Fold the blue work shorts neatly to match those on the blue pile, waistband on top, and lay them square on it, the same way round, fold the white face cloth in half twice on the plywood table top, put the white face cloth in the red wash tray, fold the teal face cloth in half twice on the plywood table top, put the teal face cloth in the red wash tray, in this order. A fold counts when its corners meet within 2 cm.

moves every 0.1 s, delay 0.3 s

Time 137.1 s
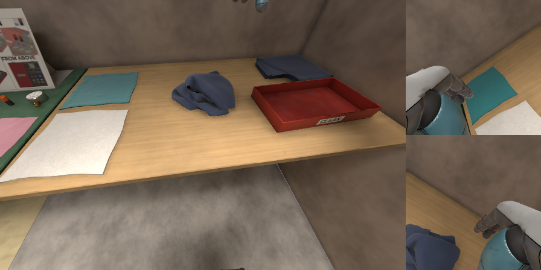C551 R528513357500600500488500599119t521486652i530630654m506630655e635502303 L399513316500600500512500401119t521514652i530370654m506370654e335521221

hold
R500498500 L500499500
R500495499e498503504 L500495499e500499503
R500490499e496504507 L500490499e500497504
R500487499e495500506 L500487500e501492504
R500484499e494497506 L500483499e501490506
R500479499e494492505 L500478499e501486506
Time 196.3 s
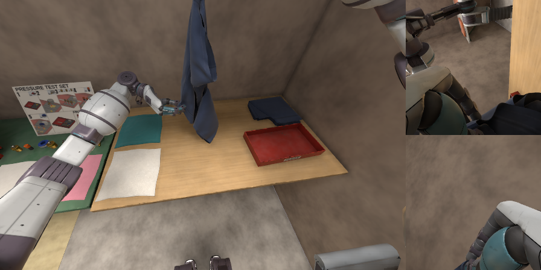C551 R500506390466587537442450564000t521545653i526562654m509555579e627533325 L478610383592531525474501597010t522460653i530430655m506429655e387607293

Lt500494500m500506500
Lt500493499m500505499
Lt501491498i500507498m500503498
Lt502479493i499515494m500507496
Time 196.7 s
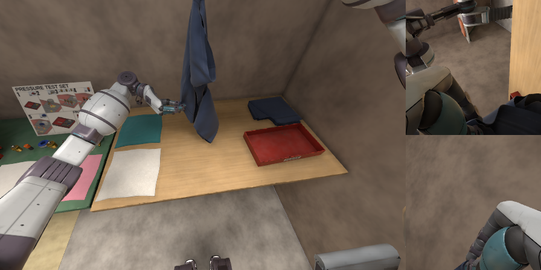C551 R500506390466587537442450564000t521545653i526562654m509555579e627533325 L478610383592531525474501597001t521457654i530436655m506435655e387607293

Lt503469488i498522491m501510495
Lt504466485i498523489m501511494
hold
hold
Lt504466486
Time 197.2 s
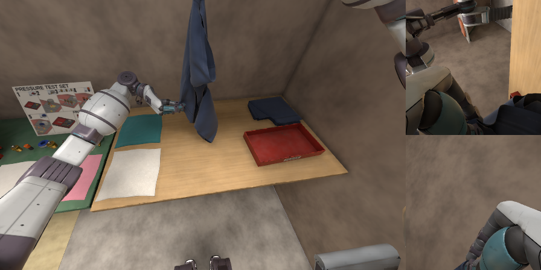C551 R500506390466587537442450564000t521545653i526562654m509555579e627533325 L478610383592531525474501597000t522455654i531436655m505438655e387607293

hold
hold
hold
hold
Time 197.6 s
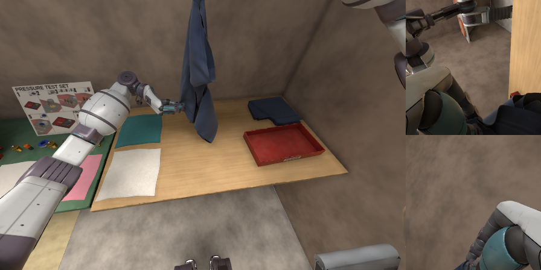C551 R500506390466587537442450564000t521545653i526562654m509555579e627533325 L478610383592531524474501597000t521455654i530436655m505439654e387607293

hold
hold
R504500500 L496496500498500500500
R508500500 L492492499496499500500
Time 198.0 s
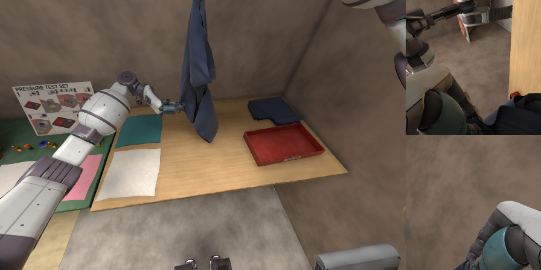C551 R500506390466587537442450564000t521545653i526562654m509555579e627533325 L478610383592531525474501597000t521454654i530436655m505439654e387607293

R513500499 L487487499494497500500
R516501498 L484483498491496500500
R519503498 L481479497490495500500
R521504499e516503487 L479478497489495499500
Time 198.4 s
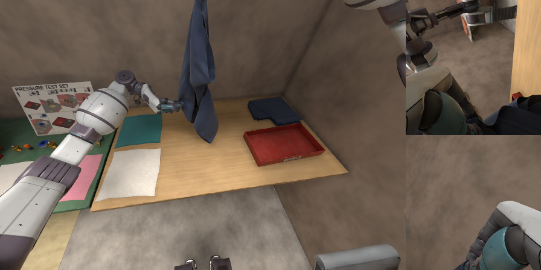C551 R502507390466586537442450564000t521545653i526562654m509555579e628534324 L476608383592532524473504596000t521454654i530436655m505439654e386606293

R521505499e516502486 L479478498488495499500
R520505499 L480478499488495499500
R519506499 L481477498488495499500e485489494
R519507499 L482478498488495500500
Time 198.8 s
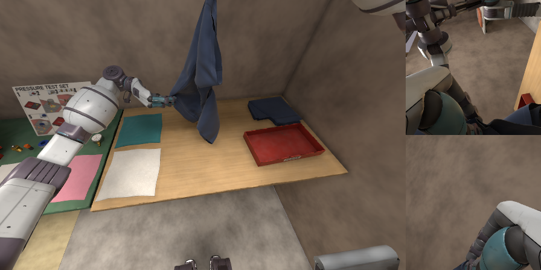C551 R510508389467586538442450564000t521545653i526562654m509555579e634536320 L468600382590536526466519592000t521454654i530436655m505439654e381604291

R518507499499501500500 L484477499488494500500
R517506498 L487477499489494499500
R517507498 L488477499489495499500
R515507498i505472486 L490477499488495499500
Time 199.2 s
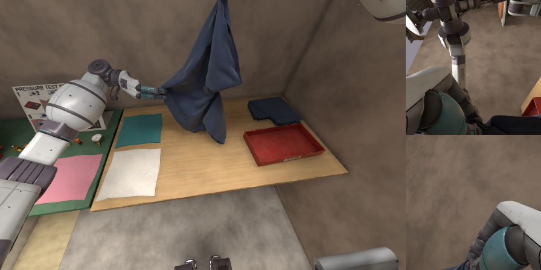C551 R519511389467586538442450564000t521545653i526562654m509555579e640538314 L460590381587541526459535584000t520454654i530436655m505439654e375599289

R514508499 L494477500488495499500m502510495e490490496
R513509499 L497478500489494499500
R512509498 L499477500489493500500
R512509498 L499477499490492500500
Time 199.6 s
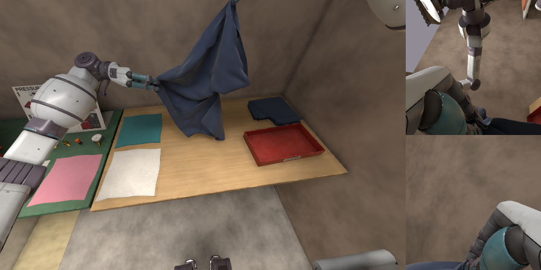C551 R525514388467587537443450565000t521546653i526562654m509555579e645540309 L455581381585545526452549573000t520454654i530436655m505439654e371596287

R512510498 L500476499490492499500
R512511498500500500500e512503485 L500477500490492499500e489490494
R511513498 L500477500490492500500e489487494
R511513498 L500477500490492500500e489488494
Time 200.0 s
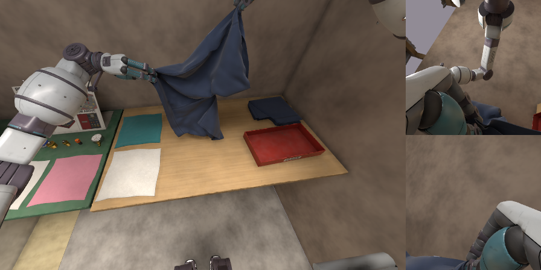C551 R531518388467587537443450565000t520545653i525562654m509555579e650542304 L454571381582550527445559559000t520454654i530436655m506439654e367592285

R510514498501500501500 L500476500490492499500e490488494
R510515498 L500477500490492499500
R510514498 L501475500491492500500
R510516498 L501477500490491500500
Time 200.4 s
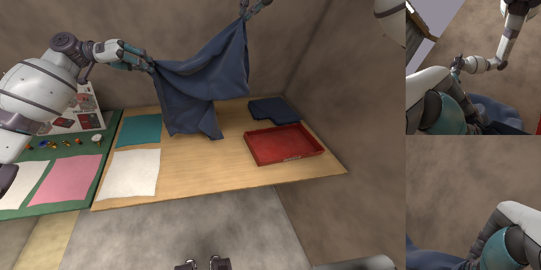C551 R535524387467586538443450565000t520545653i525562654m509555579e654544298 L454561381579554528439567542000t520454654i530437655m506439655e363587283

R509517498 L501477500490491500500
R509518498 L500476500490492500500e489482494
R508518498 L500475500491492499500e489480495
R508519498500500501500 L501476500490492500500i499523490
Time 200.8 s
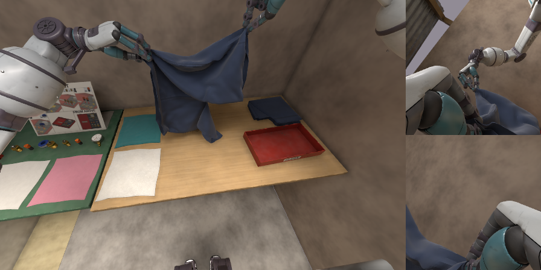C551 R539531386466586538443449564000t520545653i525562654m509555579e658547292 L455552382575559529434572523000t520454654i530437655m506438655e359581281

R507520498 L501476500490491500500
R507520498 L501475500490491500500
R506521497500500500500 L501476500491492500500
R505520497 L501476500491492500500
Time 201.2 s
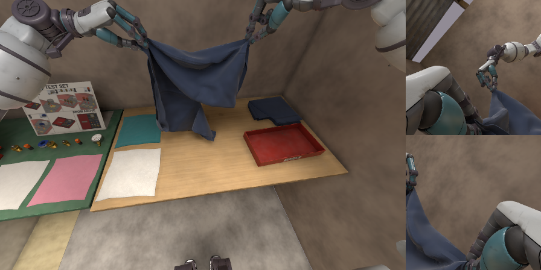C551 R543539385465586539443448564000t520545653i525562654m509555579e662548286 L455542382571564528432574504000t519455654i529438655m506439655e355573279

R505520498501500500500 L501478500491492500500e493477496
R503518498 L501480500492493500500e494478496
R502515498 L501484500494494500500e496484497
R502510499t505530488 L500489500496496500500e497489498
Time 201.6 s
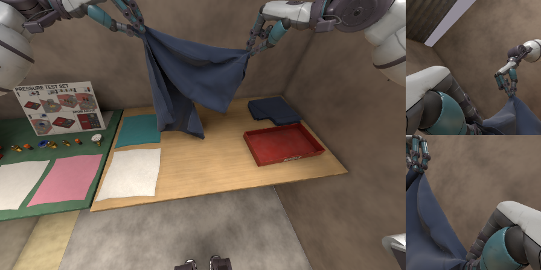C551 R545548384465585539443448564000t520545653i525562654m509555579e664550281 L455532382568568527433573486000t519455654i529438655m506439655e352564278

R501506500 L499494500498498499500
hold
L499498500500499500500
hold
